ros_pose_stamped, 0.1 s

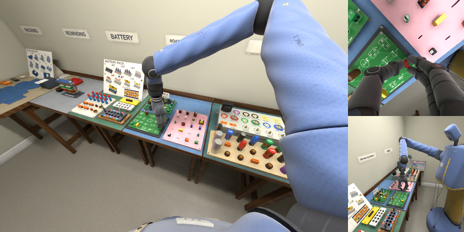R 658 12 884, -1 -1 -100, -96 -27 1, 5, tips 0 -15 176, 15 13 178, -15 14 178. Base. Head -7 43. Camera 139 -14 1424, 72 -9 -69, -12 -99 0
pose: {position: {x: 0.6576, y: 0.0124, z: 0.8837}, orientation: {x: 0.798, y: -0.603, z: -0.002, w: 0.006}}
gripper: {position: 0.0052}
thumb: {thumb_x: 0.0000, thumb_y: -0.0146, thumb_z: 0.1765}
index: {index_x: 0.0152, index_y: 0.0126, index_z: 0.1784}
middle: {middle_x: -0.0152, middle_y: 0.0136, middle_z: 0.1779}
base: {forward: 0.0000, left: 0.0000, turn_left: 0.000}
head: {pan: -0.125, tilt: 0.750}

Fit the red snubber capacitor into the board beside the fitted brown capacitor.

pose: {position: {x: 0.6977, y: 0.0572, z: 0.8795}, orientation: {x: 0.882, y: -0.471, z: 0.000, w: 0.000}}
gripper: {position: 0.0000}
thumb: {thumb_x: 0.0000, thumb_y: -0.0111, thumb_z: 0.1753}
index: {index_x: 0.0152, index_y: 0.0087, index_z: 0.1772}
middle: {middle_x: -0.0152, middle_y: 0.0111, middle_z: 0.1767}
head: {pan: -0.123, tilt: 0.750}
